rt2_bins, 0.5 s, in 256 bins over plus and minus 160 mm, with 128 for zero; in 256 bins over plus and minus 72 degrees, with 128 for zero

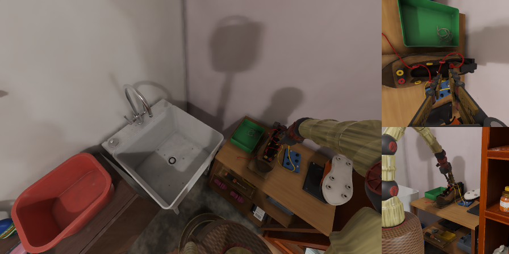R 666 82 161, 43 0 -90, 90 0 43, 20. Base. Head 39 54. Camera 34 238 841, 46 37 -81, 62 -78 0

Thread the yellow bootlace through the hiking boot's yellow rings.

0 134 129 116 128 128 128 220 128 128 128 128 128
